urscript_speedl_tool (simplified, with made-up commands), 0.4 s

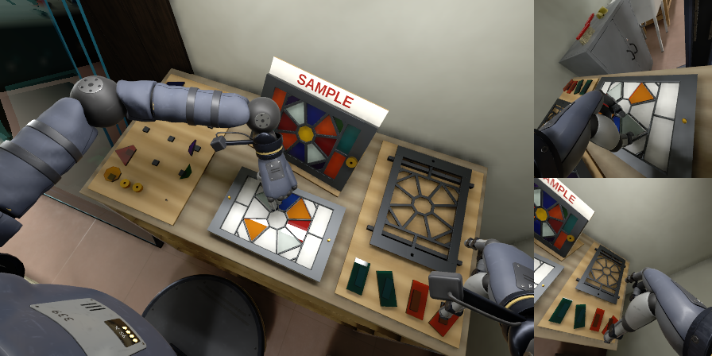R 278 459 47, 0 100 0, 54 0 84, 72, tips 15 -12 123, 15 106 124, 6 44 74, -10 40 66, -21 39 60. L -10 668 253, -5 100 -2, -34 0 94, 20, tips 15 -22 125, 15 -70 125, 6 -45 63, -10 -43 56, -22 -42 51. Base. Camera 708, -2 91 42, 100 3 0

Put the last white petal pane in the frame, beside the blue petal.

right: speedl(in_tool([0.000, 0.000, 0.000, 0.00, 0.00, 0.00]), a=5)
right: rq_move(65)
right: set_thumb([0.000, 0.000, 0.000])
right: set_index([0.000, 0.000, 0.000])
right: set_middle([0.000, 0.000, 0.000])
right: set_ring([0.000, 0.000, 0.000])
right: set_little([0.000, 0.000, 0.000])
left: speedl(in_tool([0.001, 0.001, 0.006, 0.00, 0.00, 0.00]), a=5)
left: rq_move(243)
left: set_thumb([0.000, 0.000, 0.000])
left: set_index([0.000, 0.000, 0.000])
left: set_middle([0.000, 0.000, 0.000])
left: set_ring([0.000, 0.000, 0.000])
left: set_little([0.000, 0.000, 0.000])
set_base([0.000, 0.000, 0.000])
